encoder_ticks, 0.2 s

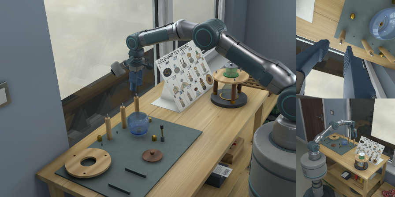R joints 2 57 52 1 62 -10, 799 -19 183, 14 1 -99, -13 99 -1, 42. Torso joints 205. Base. Camera -190 1222 946, 52 -72 -46, -82 -57 -4
2068,2697,2643,2060,2757,1935,42,205,0,0,2048

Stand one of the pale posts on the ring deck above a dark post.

2069,2696,2652,2063,2744,1932,42,205,0,0,2048
